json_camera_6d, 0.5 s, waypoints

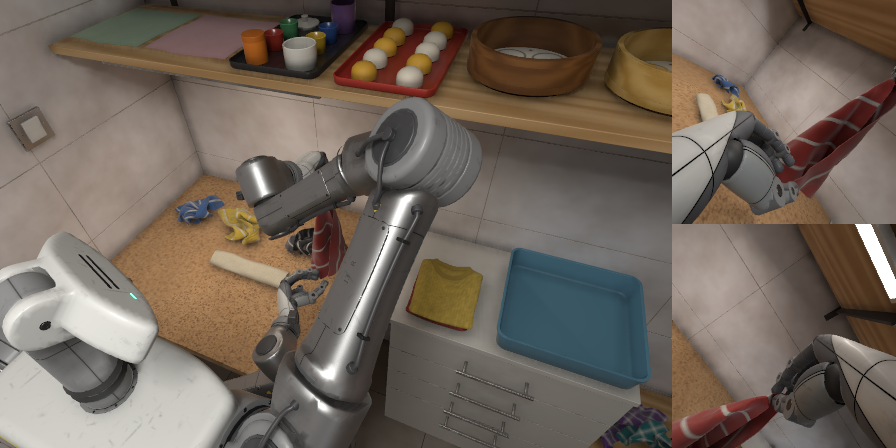R -23 -76 929, 49 47 74, 21 -88 42, 0, tips 18 47 133, 25 60 135, 6 57 134, -11 46 60. L -43 138 1017, 74 -33 59, 66 49 -56, 19, tips 16 -33 133, 26 -68 135, 7 -69 135, -11 -43 71. Base. Camera 1806, -5 -72 -69
{"right": {"position": [-0.023, -0.076, 0.929], "rotation": [-0.848, 0.045, 0.528, 0.213, -0.883, 0.417], "gripper": 0.000, "thumb": [0.018, 0.047, 0.133], "index": [0.025, 0.060, 0.135], "middle": [0.006, 0.057, 0.134], "ring": [-0.011, 0.046, 0.060]}, "left": {"position": [-0.043, 0.138, 1.017], "rotation": [0.104, -0.805, -0.584, 0.665, 0.493, -0.562], "gripper": 0.019, "thumb": [0.016, -0.033, 0.133], "index": [0.026, -0.068, 0.135], "middle": [0.007, -0.069, 0.135], "ring": [-0.011, -0.043, 0.071]}, "base": [0.000, 0.000, 0.000]}

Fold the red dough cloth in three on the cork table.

{"right": {"position": [-0.023, -0.076, 0.930], "rotation": [-0.849, 0.047, 0.527, 0.211, -0.884, 0.418], "gripper": 0.000, "thumb": [0.019, 0.059, 0.128], "index": [0.024, 0.054, 0.133], "middle": [0.006, 0.052, 0.131], "ring": [-0.011, 0.046, 0.061]}, "left": {"position": [-0.013, 0.123, 1.036], "rotation": [0.109, -0.810, -0.577, 0.664, 0.491, -0.564], "gripper": 0.023, "thumb": [0.015, -0.030, 0.134], "index": [0.026, -0.070, 0.136], "middle": [0.007, -0.070, 0.135], "ring": [-0.011, -0.044, 0.071]}, "base": [0.000, 0.000, 0.000]}
